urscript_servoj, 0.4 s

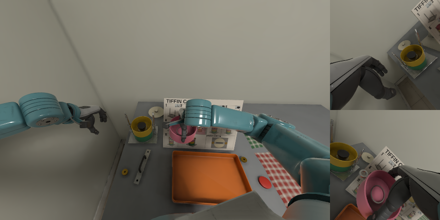R joints 56 40 -60 136 30 -115 86, 410 -177 226, 0 -1 -100, 95 -31 0, 96, tips 16 -22 117, 22 113 120, 4 111 124. L joints 95 52 -96 117 57 -61 56, 499 178 243, 0 0 -100, -95 31 0, 51, tips 15 -14 124, 21 -79 125, 4 -80 126. Torso joints 351. Base. Head -15 44. Camera 133 -21 631, 69 -19 -70, -26 -97 0
servoj([0.9796, 0.6983, -1.0470, 2.3758, 0.5270, -2.0079, 1.4952]) # right
rq_move(0) # right
set_thumb([0.016, -0.022, 0.117]) # right
set_index([0.022, 0.113, 0.120]) # right
set_middle([0.004, 0.111, 0.124]) # right
servoj([1.6642, 0.9144, -1.6820, 2.0413, 0.9938, -1.0622, 0.9766]) # left
rq_move(120) # left
set_thumb([0.015, -0.014, 0.124]) # left
set_index([0.021, -0.079, 0.125]) # left
set_middle([0.004, -0.080, 0.126]) # left
set_torso([0.351])
set_base([0.000, 0.000, 0.0000])
set_head([-0.2614, 0.7687])

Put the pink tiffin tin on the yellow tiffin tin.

servoj([1.2379, 0.5379, -1.1852, 2.1910, 0.6648, -2.0104, 1.5903]) # right
set_thumb([0.013, -0.020, 0.117]) # right
set_index([0.020, 0.100, 0.124]) # right
set_middle([0.005, 0.101, 0.125]) # right
servoj([1.6652, 0.9151, -1.6815, 2.0429, 0.9940, -1.0631, 0.9771]) # left
rq_move(119) # left
set_middle([0.004, -0.081, 0.126]) # left
set_base([0.000, 0.000, -0.0001])
